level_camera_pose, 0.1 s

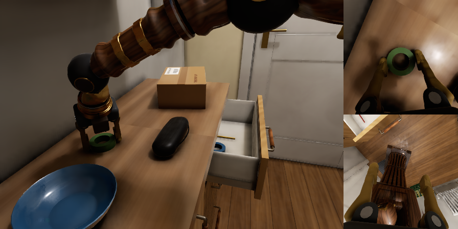R 469 77 574, 0 100 0, 89 0 45, 100. L -191 292 456, -17 91 37, 90 0 43, 62. Camera 486, -2 45 89, 100 4 0
R617519393500600500589500545100 L452573364483591537590500543062

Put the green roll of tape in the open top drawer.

R617519394500600500589500545100 L452573364483592536590499543053
